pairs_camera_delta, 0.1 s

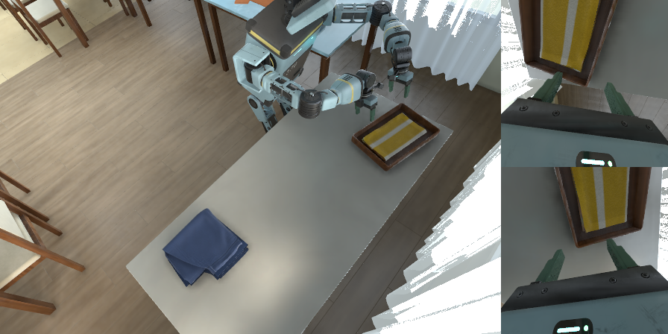R 573 -261 1542, 26 67 70, 54 50 -68, 80. L 768 -389 1597, 25 68 69, -54 -50 68, 80. Base. Camera 1404, -11 -53 -84

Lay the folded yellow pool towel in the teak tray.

R: position x=-27 y=-11 z=-6 rotation rx=+0.4 ry=-1.1 rz=-1.1 grip=+8 | L: position x=-19 y=-24 z=+0 rotation rx=+0.4 ry=-1.1 rz=-1.1 grip=+8 | base forward=+0 left=+0 turn_left=+0.0
